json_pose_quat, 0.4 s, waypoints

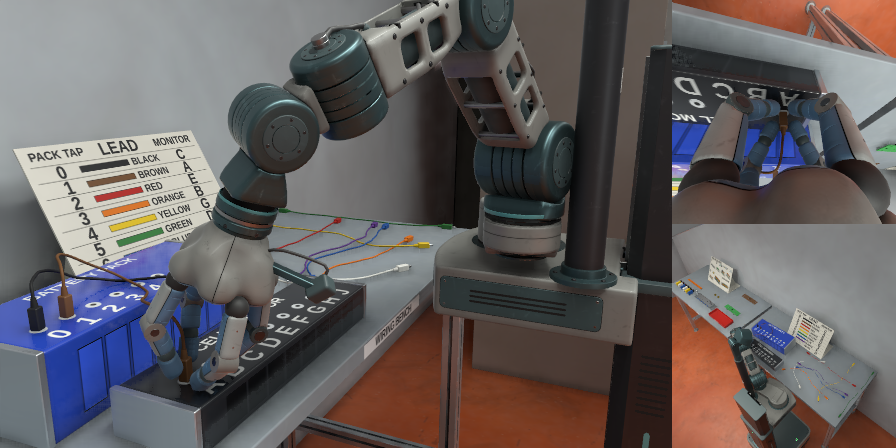R 276 598 78, 34 9 -94, 49 83 26, 24, tips 0 -21 157, 21 0 157, 0 22 158, -23 0 158. Base. Camera -119 1043 360, 45 -87 -23, -89 -46 -1
{"arm": {"position": [0.276, 0.598, 0.078], "rotation": [0.155, 0.276, 0.944, 0.092], "gripper": 0.024, "thumb": [0.000, -0.021, 0.157], "index": [0.021, 0.000, 0.157], "middle": [0.000, 0.022, 0.158], "ring": [-0.023, 0.000, 0.158]}, "base": [0.000, 0.000, 0.000]}

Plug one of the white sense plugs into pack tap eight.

{"arm": {"position": [0.251, 0.589, 0.101], "rotation": [0.155, 0.276, 0.944, 0.091], "gripper": 0.031, "thumb": [0.000, -0.024, 0.158], "index": [0.024, 0.000, 0.158], "middle": [0.000, 0.023, 0.158], "ring": [-0.024, 0.000, 0.158]}}
